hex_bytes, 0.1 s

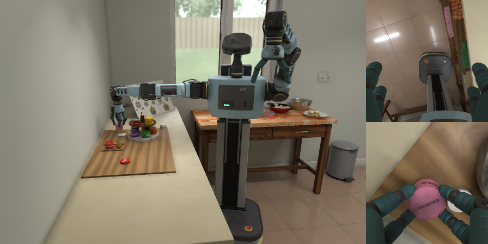R -432 530 1672, 0 100 0, 77 0 -64, 27, tips 20 -21 129, 19 21 129, -19 23 130, -19 -23 130. L 349 151 1050, 0 100 0, -99 0 16, 112, tips 19 66 131, 19 -66 131, -19 -66 131, -19 66 131. Base. Camera 605, 0 30 95, 100 0 0

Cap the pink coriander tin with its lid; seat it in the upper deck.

88F9106AE8088057AAE558008008008008008008008008008008008008007F58017F8800800000800800800800800800800800800800800800800800800
